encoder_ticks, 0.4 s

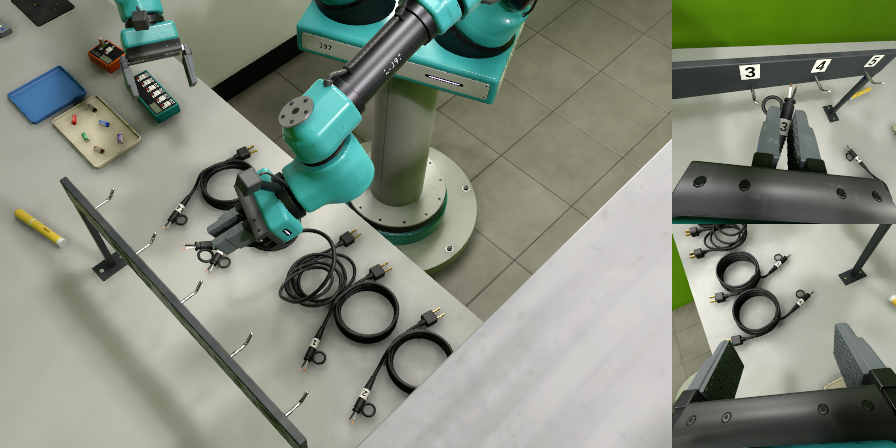R joints 14 20 112 63 29 58, 568 -299 178, 59 53 -61, 72 -68 11, 94. L joints -15 51 62 47 22 105, 855 -14 261, 65 -64 -41, -71 -71 0, 12. Camera 1260 330 1067, -50 -22 -84, -38 92 -1
2207,2274,3324,2759,2374,2704,94,1872,2631,2754,2582,2301,3242,12

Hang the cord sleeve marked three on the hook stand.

2207,2274,3324,2759,2374,2704,94,1887,2675,2694,2569,2322,3249,0
